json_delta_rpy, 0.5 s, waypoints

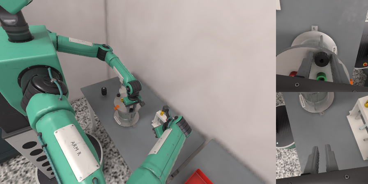R 489 -436 274, 4 50 -86, 100 -8 0, 13. L 480 -194 191, 0 0 -100, -100 6 0, 36. Base. Camera 132 -666 895, 47 57 -67, 83 -54 12

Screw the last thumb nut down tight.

{"right": {"position": {"x": -0.1, "y": 0.1, "z": 0.0}}, "left": {"position": {"x": 0.2, "y": -0.8, "z": 0.6}, "rotation": {"roll": 0.0, "pitch": -0.2, "yaw": 64.6}}}
